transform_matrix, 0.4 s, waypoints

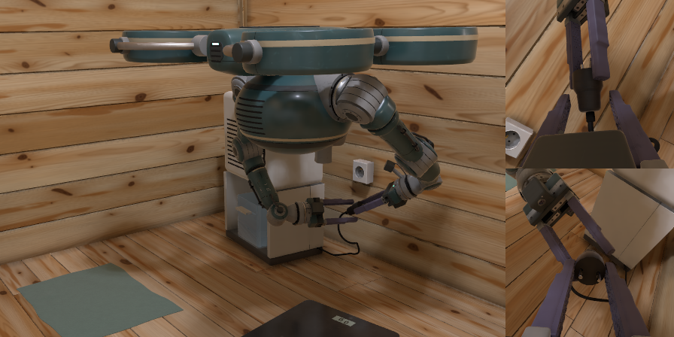R 320 65 261, -29 81 -51, 88 44 21, 34. L 310 92 244, 90 -43 -3, -30 -58 -76, 46. Camera -903 -1034 782, 58 78 -24, 80 -60 -1
right matrix: -0.391 0.875 -0.286 0.320 0.387 0.438 0.812 0.065 0.835 0.207 -0.509 0.261; gripper: 0.034
left matrix: -0.308 -0.302 0.902 0.310 -0.694 -0.577 -0.430 0.092 0.651 -0.759 -0.032 0.244; gripper: 0.046

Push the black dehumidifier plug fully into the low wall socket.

right matrix: -0.390 0.876 -0.285 0.321 0.387 0.437 0.812 0.065 0.836 0.206 -0.509 0.261; gripper: 0.000
left matrix: -0.306 -0.300 0.903 0.310 -0.695 -0.578 -0.427 0.092 0.651 -0.759 -0.032 0.245; gripper: 0.006
